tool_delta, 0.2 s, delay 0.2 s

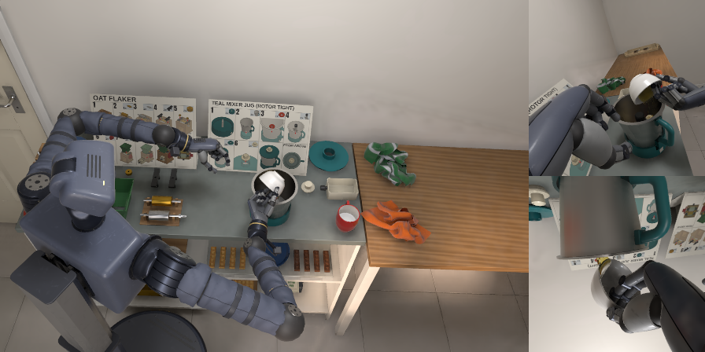R 95 1213 917, 53 -51 68, -45 52 73, 0, tips 15 40 124, 24 53 125, 6 55 125, -10 43 56, -22 42 51. L -95 1187 991, 47 85 -25, -86 37 -35, 20, tips 15 -22 124, 15 -72 125, 6 -43 74, -10 -40 66, -21 -39 60. Base. Camera 1460, 4 78 63, 100 -5 0

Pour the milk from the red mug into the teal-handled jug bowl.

R499506493502484486501t502522491i498493497m500487493r500500500l500500500 L500500500t500500500i500500500m500500500r500500500l500500500 B500500500
